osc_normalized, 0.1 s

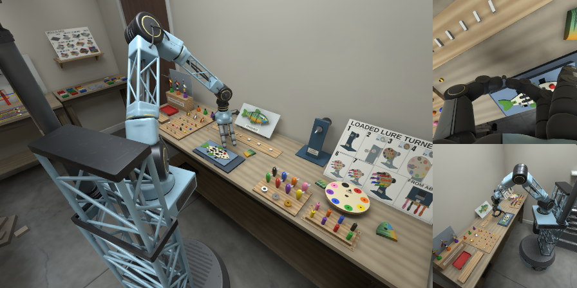R 643 -46 68, 1 2 -100, -77 -64 -2, 4, tips 0 -16 158, 30 116 164, 0 11 160, -30 116 164. Base. Camera -332 -458 773, 73 35 -59, 40 -92 -4

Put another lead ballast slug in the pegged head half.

[-0.149, -0.055, -0.003, 0.003, -0.001, 0.026, 1.00, 0.000, 0.000, 0.000, 0.000, 0.000, 0.000, 0.000, 0.000, 0.000, 0.000, 0.000, 0.000, 0.000, 0.000, 0.000]
